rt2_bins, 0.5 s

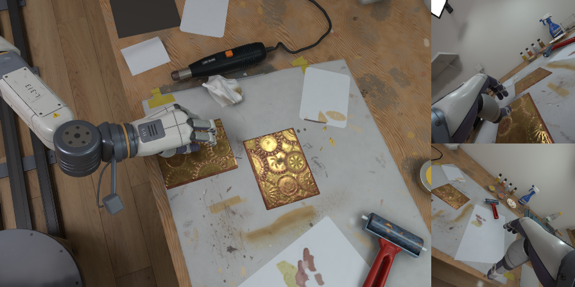R 586 -227 218, 0 0 -100, 100 0 0, 96, tips 15 -12 123, 21 106 124, 4 106 125, -13 107 122, -28 104 102. L 633 130 50, 61 0 -79, -79 0 -61, 21, tips 15 -29 124, 23 -64 125, 6 -65 125, -10 -40 66, -21 -39 59. Camera 547 -96 694, 16 31 -94, 95 -31 6

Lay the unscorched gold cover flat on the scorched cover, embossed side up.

0 128 128 128 128 128 128 0 128 128 128 128 128 128 128 128 128 128 128 128 128 128 128 128 128 114 129 128 129 191 128 128 127 128 128 128 128 128 128 128 128 128 128 128 128
